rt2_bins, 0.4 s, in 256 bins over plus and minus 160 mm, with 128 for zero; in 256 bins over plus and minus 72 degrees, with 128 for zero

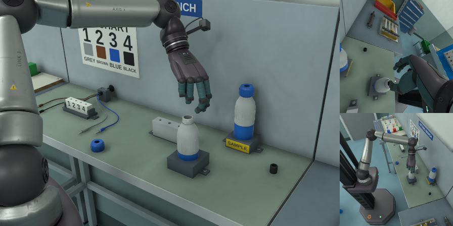R 513 34 197, 0 1 -100, -12 -99 -1, 39, tips 15 19 124, 24 74 125, 6 73 125, -10 41 66, -21 39 59. Base. Camera -33 -617 604, 52 72 -45, 80 -60 -3

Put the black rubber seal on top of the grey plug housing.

0 158 99 110 128 128 202 182 129 132 127 128 125 127 128 125 127 128 128 127 128 128 127 128 128 128
